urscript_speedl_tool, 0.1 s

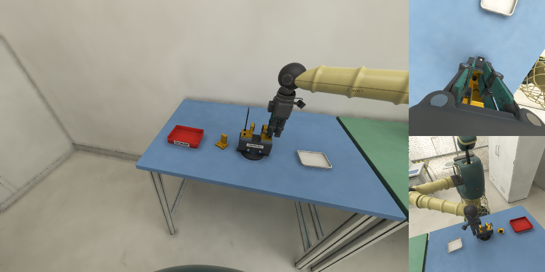R 297 422 559, 0 100 0, -23 0 -97, 19. Base. Camera 549, 0 63 78, 100 0 0

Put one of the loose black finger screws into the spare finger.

speedl(in_tool([0.000, 0.000, 0.000, 0.00, 0.00, 0.00]), a=5)
rq_move(255)
set_base([0.000, 0.000, 0.00])
